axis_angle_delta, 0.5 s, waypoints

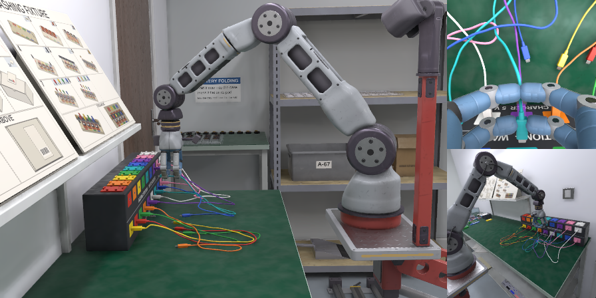R 843 -184 119, 1 0 -100, 1 100 0, 0, tips 18 -7 130, 18 5 131, -18 12 129, -18 -12 130. Base. Camera 656 1373 476, 2 -99 -17, -100 -1 -2

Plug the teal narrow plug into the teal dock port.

position: 2.5 -0.1 0.1; rotation: 0.00 0.00 -1.00 0.5; thumb: 0.0 1.7 -1.4; index: 0.0 -2.7 -2.3; middle: 0.0 -2.6 -1.9; ring: 0.0 2.6 -1.9
base: 0.0 0.0 0.0
